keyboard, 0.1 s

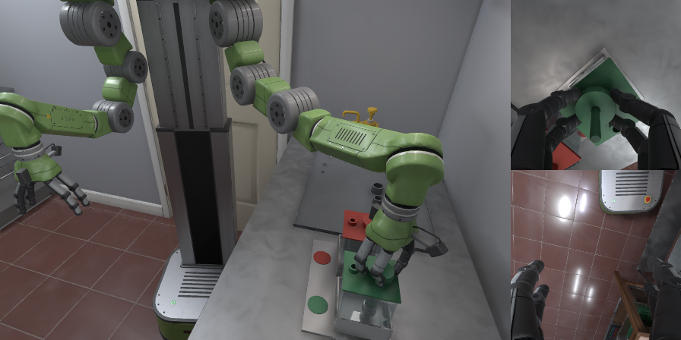R -531 482 627, 0 100 0, 100 0 -5, 126, tips 18 -74 147, 18 74 147, -18 74 147, -18 -74 147. L 248 491 421, -1 100 1, -84 0 -55, 34, tips 19 24 146, 18 -26 146, -18 -25 147, -18 25 147. Base. Camera 1454, -1 52 86, 100 1 0

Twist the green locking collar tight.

L> thumb 0 1 0
